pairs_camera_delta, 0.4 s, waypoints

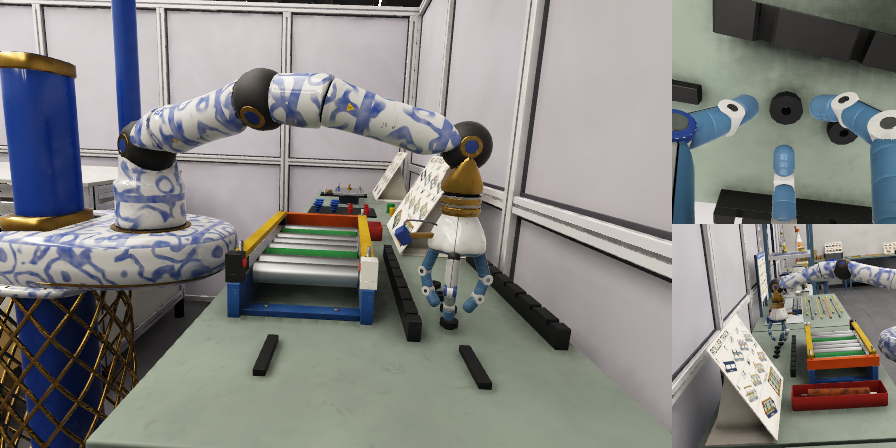R 186 130 652, -4 98 20, 35 -17 92, 44, tips 0 -30 147, 26 15 146, -26 15 147. Base. Camera 286, 4 -98 -19

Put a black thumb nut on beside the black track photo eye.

position x=-1 y=+23 z=+5 grip=+1 thumb thumb_x=+0 thumb_y=+0 thumb_z=+0 index index_x=+0 index_y=+0 index_z=+0 middle middle_x=+0 middle_y=+0 middle_z=+0 | base forward=+0 left=+0 turn_left=+0.0
